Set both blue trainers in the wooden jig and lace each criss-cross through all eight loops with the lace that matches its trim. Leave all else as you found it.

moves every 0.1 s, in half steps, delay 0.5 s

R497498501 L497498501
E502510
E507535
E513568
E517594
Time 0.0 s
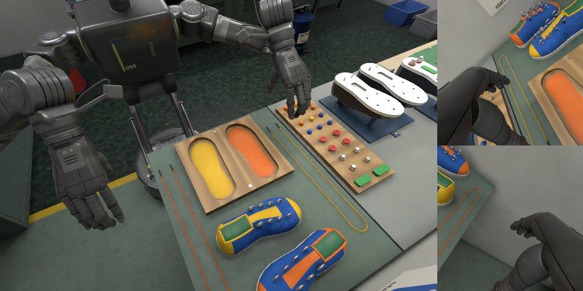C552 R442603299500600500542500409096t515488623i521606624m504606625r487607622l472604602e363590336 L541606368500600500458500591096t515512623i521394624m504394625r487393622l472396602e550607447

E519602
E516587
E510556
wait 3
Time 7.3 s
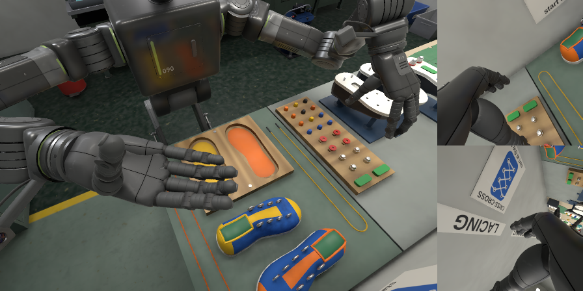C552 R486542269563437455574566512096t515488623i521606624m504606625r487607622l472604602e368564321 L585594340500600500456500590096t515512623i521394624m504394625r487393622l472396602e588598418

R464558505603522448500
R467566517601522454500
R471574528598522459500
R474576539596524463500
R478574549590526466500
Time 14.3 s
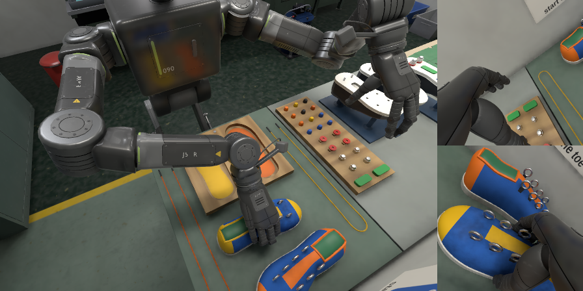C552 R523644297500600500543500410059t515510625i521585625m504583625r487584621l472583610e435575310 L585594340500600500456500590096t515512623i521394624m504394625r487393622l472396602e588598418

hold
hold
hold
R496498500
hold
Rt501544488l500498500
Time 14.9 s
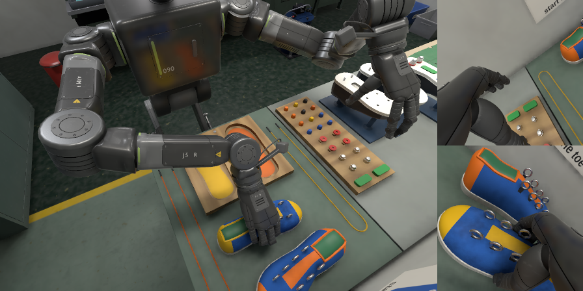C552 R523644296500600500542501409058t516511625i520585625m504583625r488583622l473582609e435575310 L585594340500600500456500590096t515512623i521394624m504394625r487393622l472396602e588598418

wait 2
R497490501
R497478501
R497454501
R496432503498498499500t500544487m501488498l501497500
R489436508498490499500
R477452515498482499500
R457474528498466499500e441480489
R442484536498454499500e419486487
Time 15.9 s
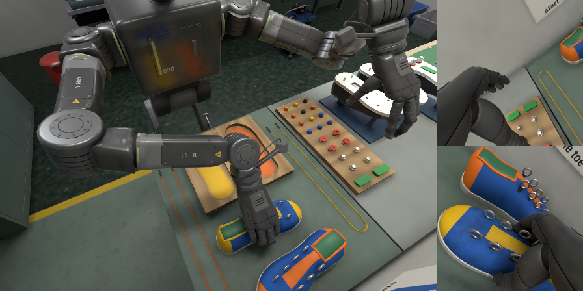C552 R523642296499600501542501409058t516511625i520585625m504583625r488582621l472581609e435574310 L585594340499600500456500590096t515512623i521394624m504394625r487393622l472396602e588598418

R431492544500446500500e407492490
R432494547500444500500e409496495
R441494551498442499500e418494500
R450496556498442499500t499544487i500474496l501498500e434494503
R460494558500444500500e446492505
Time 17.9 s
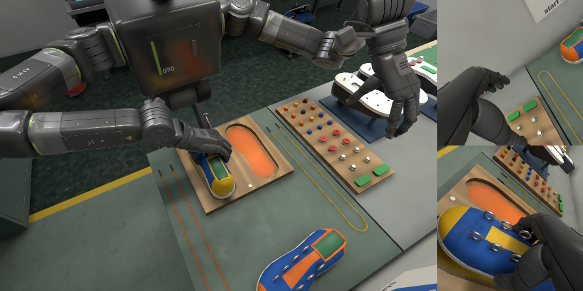C552 R488632342502600498589499545058t514510625i521584625m504583625r488583621l473581609e394566310 L585594340500600500456500590096t515512623i521394624m504394625r487393622l472396602e588598418

hold
hold
hold
hold
R498494499500502500500
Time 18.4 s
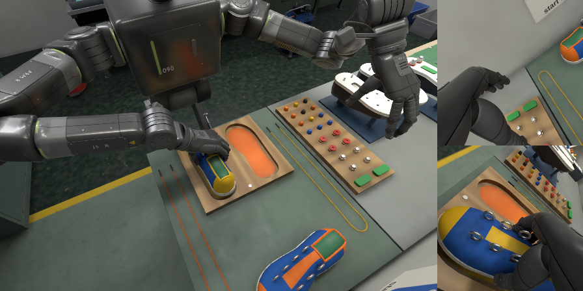C552 R488635342502600498588499547058t514510625i521584625m504583625r488583621l473581609e395567309 L585594340500600500456500590096t515512623i521394624m504394625r487393622l472396602e588598418

R498496499
R498502499502502501500
R499506502
R499506502t501544487l499497500
R499506502
R497506501
R497506501l500499500
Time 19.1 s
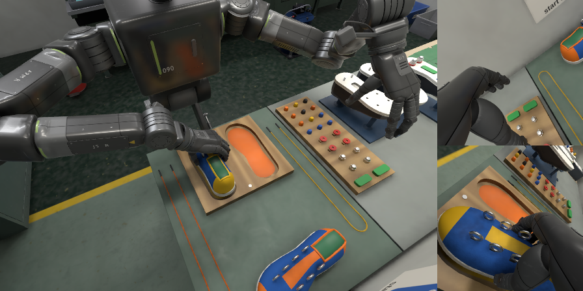C552 R488636342502600497589500546058t514510625i521584625m504583625r488583621l473581609e395567309 L585594340500600500456500590096t515512623i521394624m504394625r487393622l472396602e588598418

R497506501
R499506502
R499506502
R497504501
R497504501
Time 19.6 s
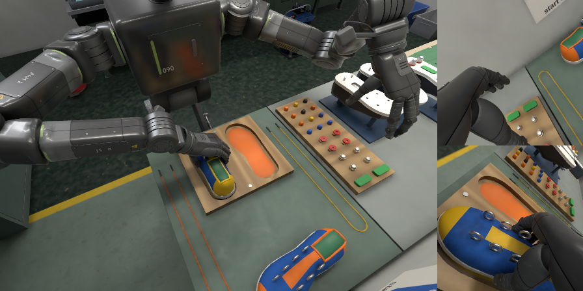C552 R488639342501600498589500546058t514510625i521584625m504583625r488583621l472581609e395569309 L585594340500600500456500590096t515512623i521394624m504394625r487393622l472396602e588598418

hold
R497500501
hold
hold
hold
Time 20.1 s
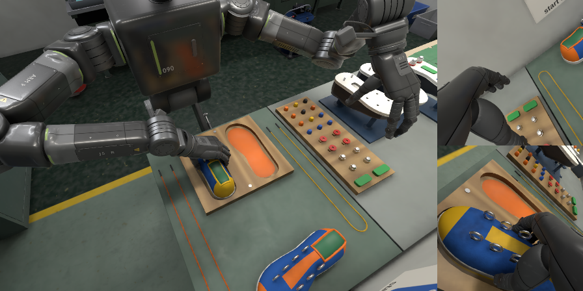C552 R488642342501600498589500546058t514511624i521584625m504583625r488583621l472582609e396571309 L585594340500600500456500590096t515512623i521394624m504394625r487393622l472396602e588598418

R497494501
hold
hold
Rt503544488l501497501
hold
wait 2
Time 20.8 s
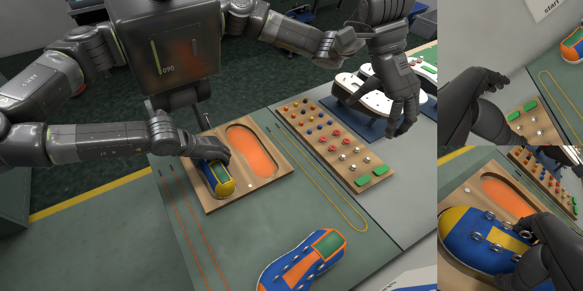C552 R489642342501600498589500546058t514511624i521584625m504583625r488583621l472582609e396571309 L585594340500600500456500590096t515512623i521394624m504394625r487393622l472396602e588598418

hold
R497498501500500500500t501532494i500481498m500491499r500495500
Rt500510500i500495500m500497500r500499500l500499500
Rt500499500i500501500m500501500r500501500l500501500
Rt500499500i500501500m500501500r500501500l500502500
Ri500501500m500502500r500502500l500502500
Rt500500499i500501500m500502500r500502500l500502500
Rt500492499i500508500m500508500r500509500l500507499
R497492501t500490499i500511500m500511499r500511500l500509498
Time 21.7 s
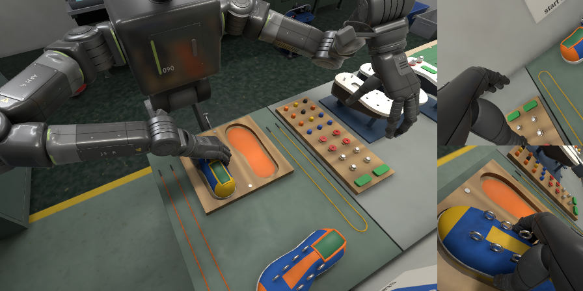C552 R489642342501600498589500546062t514508625i521586625m504584626r487584622l473583609e397571309 L585594340500600500456500590096t515512623i521394624m504394625r487393622l472396602e588598418

R496478500t501494500i500508500m500507500r500506500l500506499 L495498497e505490504
R496446500t501500501i500500499m500501500r500500499 L487504485e504486500
R497416501t500503501i500495500m500496500r500497500 L478514467500498500500t500497501i500503501m500503500r500503500l500502501e497494483
R499396502i500495500 L461528439500496500500t500496501i500505501m500505500r500505500l500503502
R496394498500502500500t500502500i500497500 L447542414500494500500t500495501m500505500r500505500
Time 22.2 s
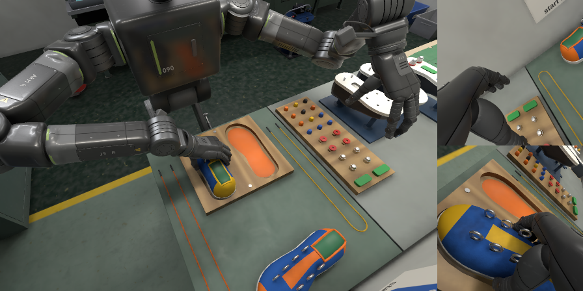C552 R488641342501600498589500546079t514500624i521596626m504593626r487594622l473591608e396571309 L585594340500600500456500590096t515512623i521394624m504394625r487393622l472396602e588598418

R489410490503510499500i500498500r500499500 L436548399500494500500t500495500i500504500m500505500r500505500
R479432479504522500500e459468515 L433550396498494499500t500493501i500503500m500501500l500503502
R465454463507538499500e439478524 L431548395498494499500t500483502i500509501m500504500
R453466450507552499500e427486531 L433550396498494499500t500501500i501500500m500501500
R446474442508560497500e417494537 L433550396499494497500i500498500
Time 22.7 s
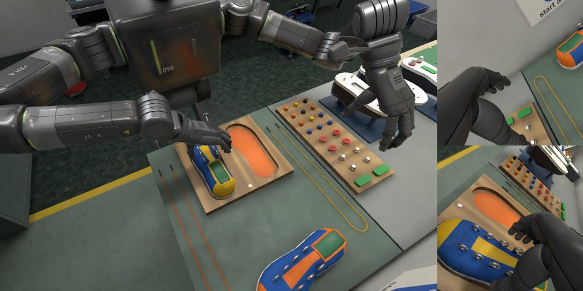C552 R488621342501600498589500546076t515501625i521593625m504592625r487593622l473593608e393561311 L578600328499600500454499589094t515508624i521399625m504398625r488398622l472398604e586598410

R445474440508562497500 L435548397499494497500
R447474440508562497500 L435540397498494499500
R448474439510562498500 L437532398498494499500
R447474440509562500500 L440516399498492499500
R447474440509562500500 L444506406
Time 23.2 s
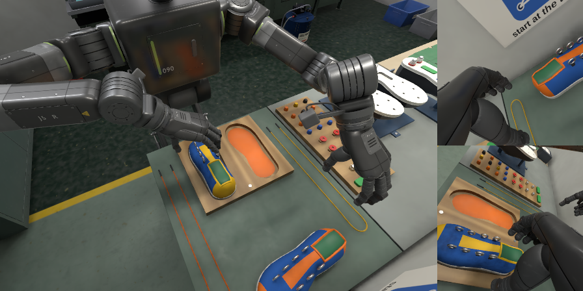C552 R479610332503600503599497512075t515502624i521592625m504592625r487592622l473593608e377556317 L561613301500600501449499586084t515502625i521403626m504402625r488401622l472401605e572601388

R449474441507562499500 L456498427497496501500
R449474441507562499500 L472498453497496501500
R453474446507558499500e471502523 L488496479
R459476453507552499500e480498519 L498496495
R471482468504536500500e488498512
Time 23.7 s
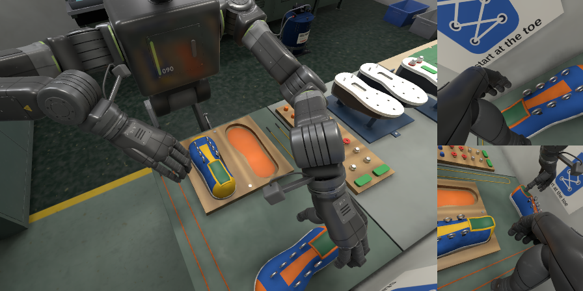C552 R465604316508599509591497458075t515502624i521592625m504592625r487592622l473593608e361559327 L545620275500600501445499583088t515505624i521402626m504402625r488401622l472401605e550596369

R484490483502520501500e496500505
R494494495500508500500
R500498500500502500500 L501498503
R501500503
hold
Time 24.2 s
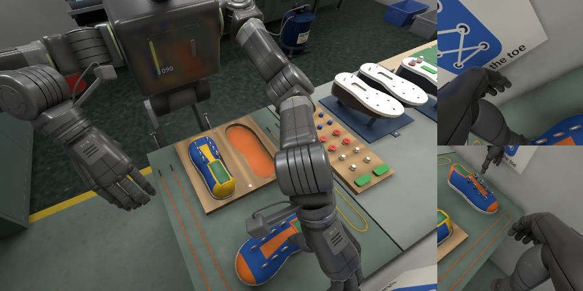C552 R454598303514599510562499422075t515502624i521592625m504592625r487592622l473593608e355559332 L541620268500600500443500582088t515505624i521402626m504402625r488401622l472401605e543592364

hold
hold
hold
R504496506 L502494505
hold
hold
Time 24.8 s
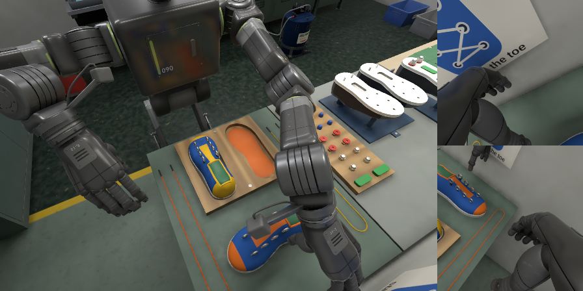C552 R453598302514598510559500420075t515502624i521592625m504592625r487592622l473593608e355559332 L541620268500600500443500582088t515505624i521402626m504402625r488401622l472401605e543592364

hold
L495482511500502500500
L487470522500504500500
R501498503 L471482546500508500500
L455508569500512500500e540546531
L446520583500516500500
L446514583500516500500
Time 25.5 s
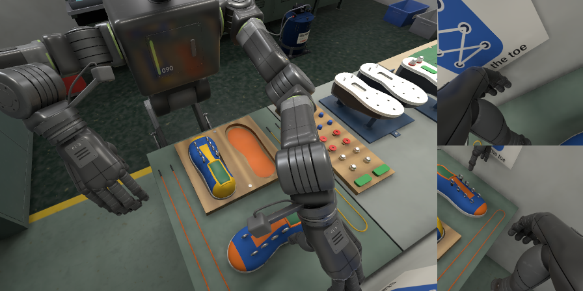C552 R454598302514598510559500420075t515502624i521592625m504592625r487592622l473593608e355559332 L541619269500600500444500583088t515505624i521402626m504402625r488401622l472401605e544592365

L458506562502512501500
L476500535502506501500
L491498513
L499500506
hold
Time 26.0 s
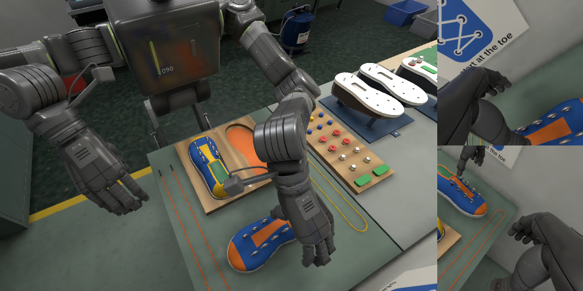C552 R454598302514598510559500420075t515502624i521592625m504592625r487592622l473593608e355560332 L530620285501600499453501588088t515505624i521402626m504402625r488401622l472401605e552602372

hold
hold
L499504502t500495500i500504500m500506500r500506500l501502501
L500512500500502500500t500489500i500510500m500511500r500511500l501507503
L502532501t500494501i500502500m500501500r500505500l500505502
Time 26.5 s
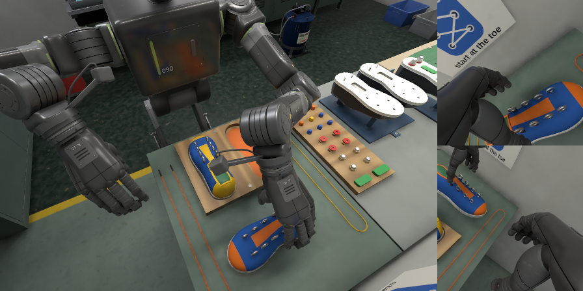C552 R454598302514598510559500420075t515502624i521592625m504592625r487592622l473593608e355560332 L527620289500600500455500589088t515505624i521402626m504402625r488401622l472401605e553604374

L504550502t501480500i500509501m500505500r500504500l500506502
L501566503t500498500i500503500r500502500l500502501
L501570503i500501499l500502501
L501568503t499506499i500499499
L501560503t500488499i500503500m500503500r500501500e501524516
L501544503t501472496i500512500m500507499r500504500l500501500
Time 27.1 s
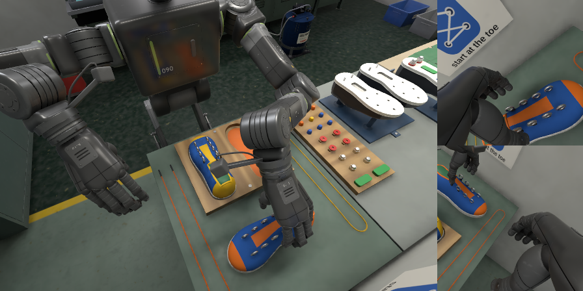C552 R454598302514598510559500420075t515502624i521592625m504592625r487592622l473593608e355560332 L527625289500600500456500590073t515496625i521408626m504408625r488409622l472407608e553607375

L501528503t501500500i500501500m500499500r500501500
Lt502486499i500509500m500505499r500502500l500504500
Lt503468495i500519499m500510499r500504500l500505500
Lt504453487i500527497m500514498r500507500
hold
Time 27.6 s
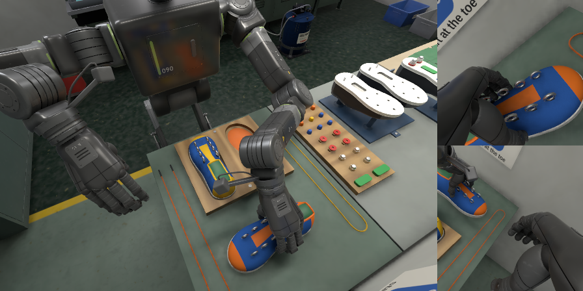C552 R454598302514598510559499420075t515502624i521592625m504592625r487592622l473593608e355559332 L527640289500600500456500590065t514493624i521412625m504413625r488412622l472410609e553613379

L502512505t504453486i500528496m500516498r500507500l500504501
Lt504456486i499529496
Lr500507500
L502512505502500501500
hold
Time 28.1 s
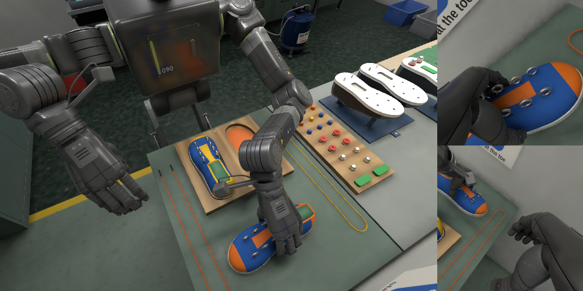C552 R454598302514598510559500420075t515502624i521592625m504592625r487592622l473593608e355560332 L527642289500600499456501590060t515488624i521412625m504414625r488414622l472415609e553614379

hold
L500504504r501507499l501501500
L500492504
L500468504
L502444505500502500500t502457486i500528496
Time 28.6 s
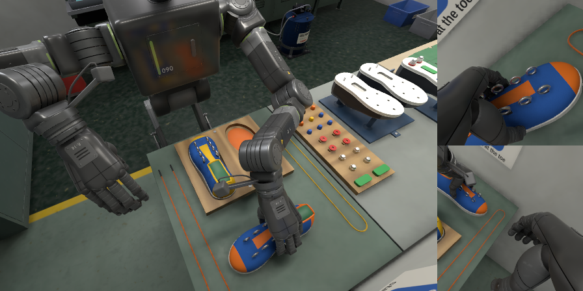C552 R454598302514598510559500420075t515502624i521592625m504592625r487592622l473593608e355560332 L527642288500600499456501590057t515486624i520413625m504415625r487415622l472417610e553614379

L512434508497508501500
L525446517498516499500
L548468528498532499500
L569482536498546499500
L581494544500554500500t500456486
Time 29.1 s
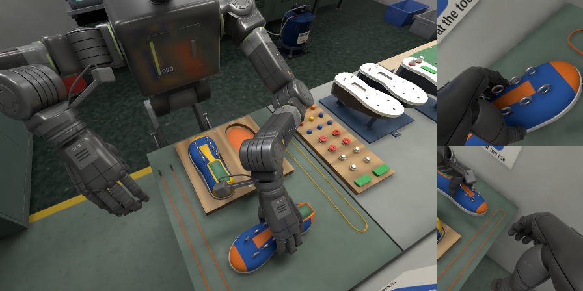C552 R454598302514598510559500420075t515502624i521592625m504592625r487592622l473593608e355560332 L528638289500600500456500590057t516487624i520413625m504416625r487416621l473418610e553613378

L576494549500556500500
L553492560498556499500e559492571
L526494573498556499500e551496572
L493492586499556497500e543500568
L470496592499556497500e532506562
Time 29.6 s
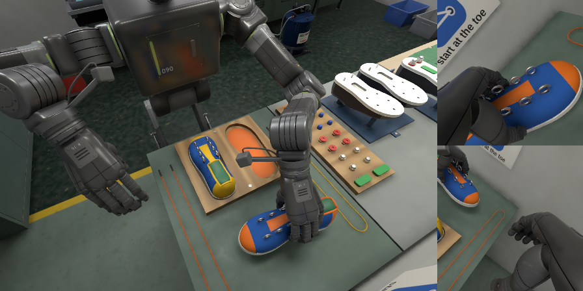C552 R454598302514598510559500420075t515502624i521592625m504592625r487592622l473593608e355560332 L540632295500600500485500599057t516487624i520413625m504416625r487416621l473418610e566611388

L455492592498556499500e525504557
L451494594500556500500
L453494595501558498500
L454496593501556498500
L454496593501556498500
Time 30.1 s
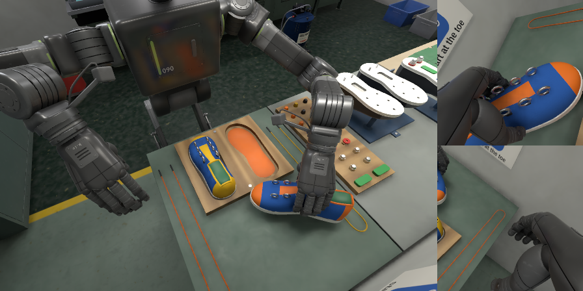C552 R454598302514598510559500420075t515502624i521592625m504592625r487592622l473593608e355560332 L545632314501600498534501594057t514487624i520414625m504416625r487415621l473418610e578611406

L451496594501556498500
L451494594501548498500
L455494592501538498500
L460496581501524498500
L469498563
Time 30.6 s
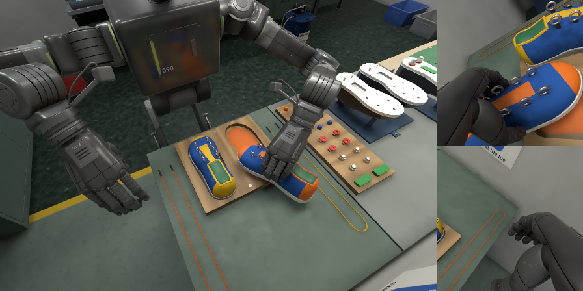C552 R454598302514598510559500420075t515502624i521592625m504592625r487592622l473593608e355559332 L533632337501600497574501567057t514487624i520414625m504416625r487415621l473418610e583611418

L480510537
L490520515
L498516504
hold
hold
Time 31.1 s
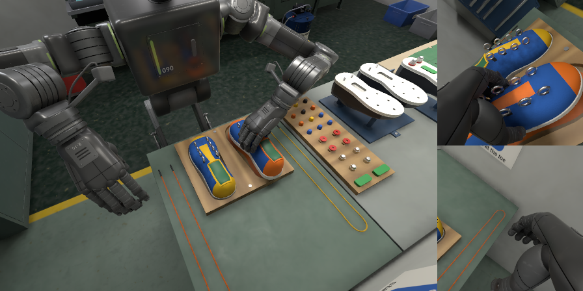C552 R454598302514598510559500420075t515502624i521592625m504592625r487592622l473593608e355559332 L523632358502600497590499543057t514487624i520414625m504416625r487415621l473418610e585611427

hold
hold
hold
L497494501
Lt501456486m501514497l499501500
L497496501
